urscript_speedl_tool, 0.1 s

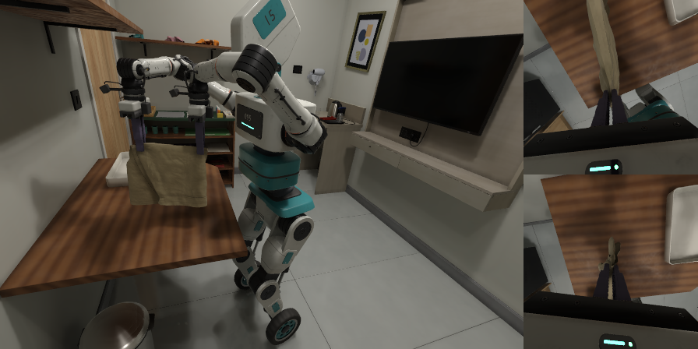R -412 308 831, 0 100 0, -2 0 100, 8. L -201 307 837, 0 100 0, -2 0 100, 7. Base. Camera 611, 3 42 91, 100 -7 0

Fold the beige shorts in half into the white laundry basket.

speedl(in_tool([-0.013, 0.029, -0.002, 0.01, 0.00, 0.50]), a=5) # right
rq_move(245) # right
speedl(in_tool([-0.012, -0.081, -0.002, 0.00, -0.02, 0.51]), a=5) # left
rq_move(246) # left
set_base([0.000, 0.000, 0.00])
